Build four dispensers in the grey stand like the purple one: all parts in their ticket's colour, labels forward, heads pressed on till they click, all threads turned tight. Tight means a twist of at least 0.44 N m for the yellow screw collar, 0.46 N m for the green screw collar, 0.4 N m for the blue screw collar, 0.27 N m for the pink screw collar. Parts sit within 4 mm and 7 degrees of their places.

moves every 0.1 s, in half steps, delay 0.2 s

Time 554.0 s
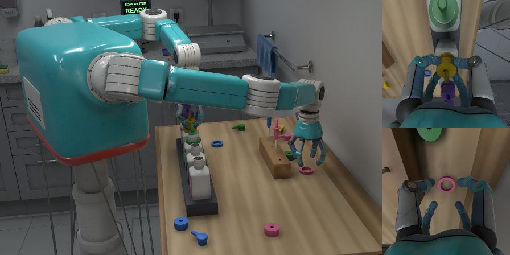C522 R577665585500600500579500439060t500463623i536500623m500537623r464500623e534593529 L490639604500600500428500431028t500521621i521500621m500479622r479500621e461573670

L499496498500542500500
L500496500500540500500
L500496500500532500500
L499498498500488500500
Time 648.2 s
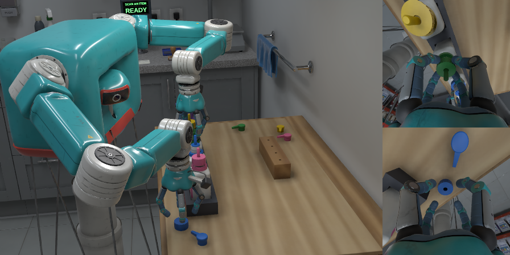C522 R483664516500600500401500487054t500466623i533500623m500534623r466500623e453601451 L492639583502600502589497546033t500523623i524500623m500476623r477500623e515581650

L500498500500540500500t500485493i479500490m500522489r522500489
L498496501500568500500t500484493i478500489m500524488r524500488
L498496501503592501500t500483492i477500488m500525487r525500487
L498498501503608501500t500484492m500524487r524500487
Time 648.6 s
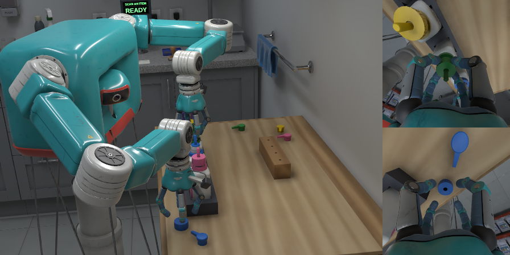C522 R483664516500600500401500487054t500466623i533500623m500534623r466500623e453601451 L492639583502600501599498510029t500521622i522500622m500479622r479500622e515580650

L498498501503614501500t500485492i478500489m500523488r523500488
L498498501503614501500t500485493i479500490m500522489r522500489
L498498501503614501500
L498498501503614501500
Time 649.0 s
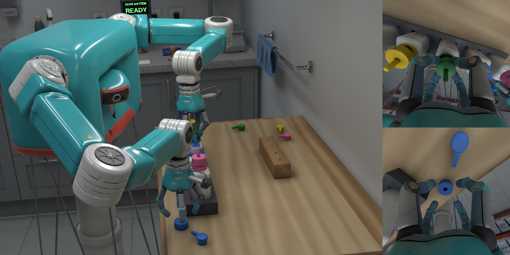C522 R483664516500600500401500487054t500466623i533500623m500534623r466500623e453601451 L492639583502600501581499442029t500521622i522500622m500479622r479500622e515578650

L498498501503614501500t500486493i480500490m500521489r521500489e501482497
L498498501503614501500t500487494r520500490
L499496503504616501500i481500491m500521490
L499496503503616501500t500480489i472500483m500530482r529500482
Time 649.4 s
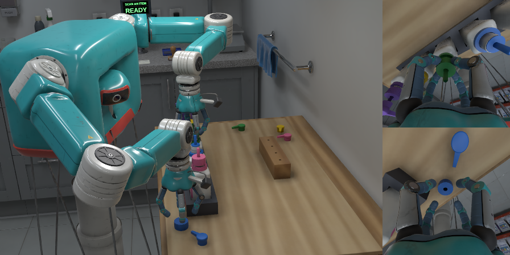C522 R483664516500600500401500487054t500466623i533500623m500534623r466500623e453602451 L492639583502600501500501400029t500521622i522500622m500478622r479500622e516575649

L498498501503614501500t500477486i468500479m500533478r532500478
L498498501503614501500m500534477r533500478
L500498500503614501500
L500498500502594499500
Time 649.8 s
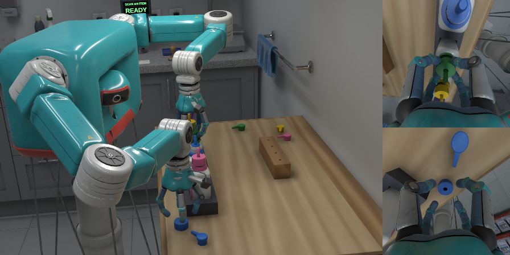C522 R483664516500600500401500487054t500466623i533500623m500534623r466500623e453602451 L492639583502600501433502426028t500520621i521500621m500479622r479500622e516573649

L498498501502558499500
L498496501502536499500
L500496500502534499500t500476485i466500476m500535474r535500475
L500498500502538499500t500473482i463500472m500539469r538500470
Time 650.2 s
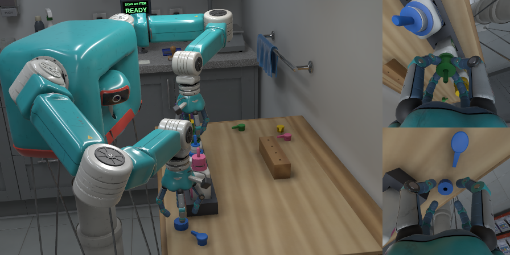C522 R483664516500600500401500487054t500466623i533500623m500534623r466500623e453602451 L492639583502600501404502471028t500520621i521500621m500479622r480500622e516573649

L498498501502540499500t500470479i460500467m500541464r541500465
L498496501500540500500t500469478i459500465m500543462r542500463e501490497
L500496500500540500500
L501496502502536499500
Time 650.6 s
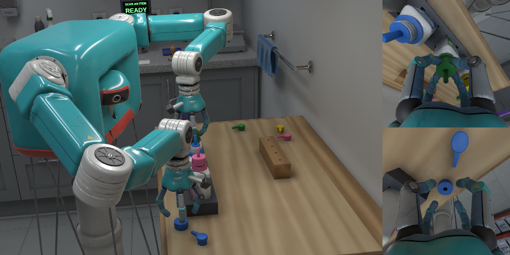C522 R483664516500600500401500487054t500466623i533500623m500534623r466500623e453602451 L492639583502600501400502495028t500520621i521500621m500479622r480500622e516572649

L500496500502526499500
L500496500500518500500
L498498501500498500500
hold
